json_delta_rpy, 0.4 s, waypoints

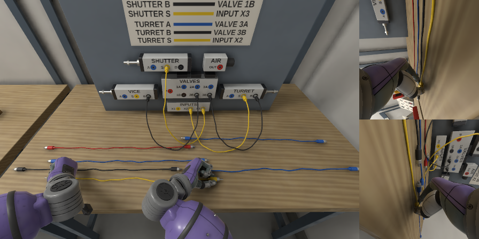R 406 -107 14, 1 -83 -56, 100 0 1, 1, tips 15 35 124, 16 58 126, 7 44 66, -10 42 57. L 410 414 14, 3 83 -56, -100 2 -1, 0, tips 15 -36 124, 16 -58 126, 7 -44 65, -10 -42 57. Base. Head 0 45. Camera 165 0 527, 71 0 -70, 0 -100 0

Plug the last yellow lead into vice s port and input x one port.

{"right": {"position": {"x": 1.7, "y": 4.0, "z": 52.6}, "rotation": {"roll": 0.6, "pitch": -0.5, "yaw": 7.0}, "grip": 0.00, "thumb": {"thumb_x": 1.0, "thumb_y": 5.9, "thumb_z": -2.0}, "index": {"index_x": 0.7, "index_y": -8.0, "index_z": -3.0}, "middle": {"middle_x": 0.0, "middle_y": 1.1, "middle_z": -1.7}, "ring": {"ring_x": 0.0, "ring_y": 0.0, "ring_z": -0.4}}, "left": {"position": {"x": 1.8, "y": -6.0, "z": 53.8}, "rotation": {"roll": -0.2, "pitch": -1.1, "yaw": -6.6}, "thumb": {"thumb_x": 1.0, "thumb_y": -6.0, "thumb_z": -2.0}, "index": {"index_x": 1.0, "index_y": 8.0, "index_z": -3.0}, "middle": {"middle_x": 0.0, "middle_y": -1.0, "middle_z": -2.0}, "ring": {"ring_x": 0.0, "ring_y": -1.0, "ring_z": -1.0}}, "base": {"forward": 0.2, "left": 0.0, "turn_left": 0.0}}
